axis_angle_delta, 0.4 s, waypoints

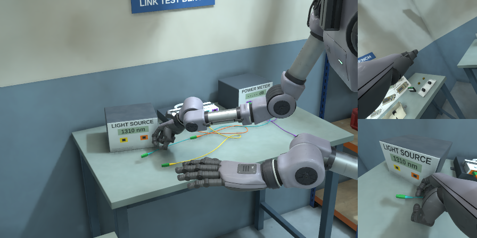R 608 -362 26, 38 33 -87, 51 -85 -10, 9, tips 15 29 108, 22 63 110, 5 43 74, -11 40 66, -27 38 59. L 385 249 226, 51 -15 -85, -85 5 -53, 29, tips 56 -104 74, 30 -143 97, 5 -153 102, -20 -145 97, -44 -122 85. Base. Camera 379 1088 789, 9 -91 -40, -100 -9 -3

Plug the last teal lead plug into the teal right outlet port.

right position: 4.0 1.5 -1.5; rotation: -0.24 -0.87 -0.44 0.6; gripper: 0.9; thumb: 0.0 0.0 0.0; index: 0.0 0.0 -0.1; middle: 0.0 0.0 0.0; ring: 0.0 0.0 0.0; little: 0.0 0.0 0.0
left position: 0.0 0.0 0.0; rotation: 0.64 0.15 -0.75 0.2; gripper: 2.9; thumb: -0.1 0.0 0.0; index: 0.0 0.0 0.0; middle: 0.0 0.0 0.0; ring: 0.0 0.0 0.0
base: 0.0 0.0 0.0
